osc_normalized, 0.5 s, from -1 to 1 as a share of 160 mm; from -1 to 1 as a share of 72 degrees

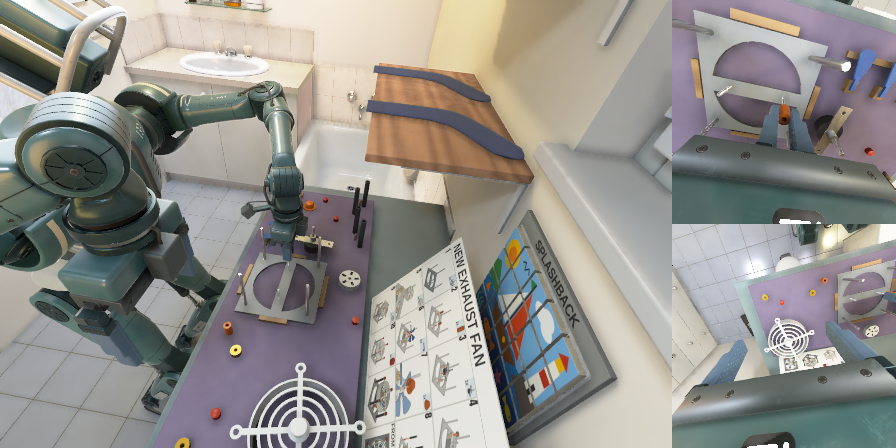R 411 -345 339, -1 1 -100, 0 100 1, 110. L 467 -6 90, 0 0 -100, 0 100 0, 15. Base. Camera 622 -532 675, -6 75 -66, 99 15 7

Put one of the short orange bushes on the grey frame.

[0.000, 0.000, 0.000, 0.000, 0.000, 0.000, -1.00, -0.002, -0.002, -0.058, 0.000, 0.000, 0.000, 1.00, 0.000, 0.000, 0.000]
